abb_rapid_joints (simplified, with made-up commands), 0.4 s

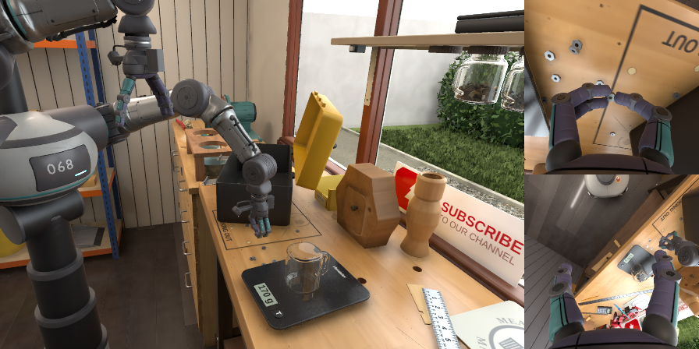R joints 143 -11 56 41 155 106 135, 325 23 357, 0 0 -100, 0 100 0, 83, tips 0 -50 96, 8 49 97, -8 49 97. L joints 115 18 8 72 -21 -45 -32, 412 258 34, 0 0 -100, -83 56 0, 4, tips 0 8 84, 8 -7 84, -8 -8 84. Torso joints 390. Camera 722 -346 462, -42 83 -37, 89 46 3
T_ROB_R: MoveAbsJ [142.7,-11.5,55.6,41.1,154.8,106.0,135.1], v10, fine, tool0;
T_ROB_R: g_MoveTo 83.2;
T_ROB_R: Set_thumb [0.0,-49.8,96.1];
T_ROB_R: Set_index [7.6,49.0,96.9];
T_ROB_R: Set_middle [-7.6,49.0,96.9];
T_ROB_L: MoveAbsJ [115.3,18.0,7.7,71.9,-20.8,-44.7,-31.8], v10, fine, tool0;
T_ROB_L: g_MoveTo 4.0;
T_ROB_L: Set_thumb [0.0,8.1,83.9];
T_ROB_L: Set_index [7.6,-6.6,84.3];
T_ROB_L: Set_middle [-7.6,-7.9,84.4];
Set_torso [389.8];

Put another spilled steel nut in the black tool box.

T_ROB_L: MoveAbsJ [132.8,23.9,2.5,80.9,-22.8,-52.0,-35.7], v300, fine, tool0;
T_ROB_L: g_MoveTo 0.7;
T_ROB_L: Set_thumb [0.0,7.0,83.9];
T_ROB_L: Set_index [7.6,-5.7,84.3];
T_ROB_L: Set_middle [-7.6,-5.8,83.8];
